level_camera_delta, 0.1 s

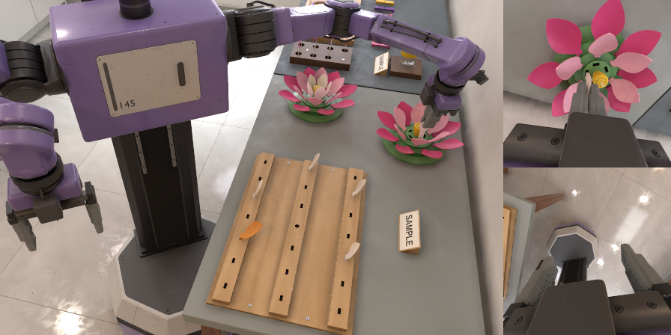R -298 606 462, 0 100 0, -94 0 -35, 94. L 456 737 916, -1 98 18, -8 -18 98, 5. Base. Camera 840, 1 70 71, 100 -1 0

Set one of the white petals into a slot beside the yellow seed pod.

R500500500 L500501500500500500495 B500500500
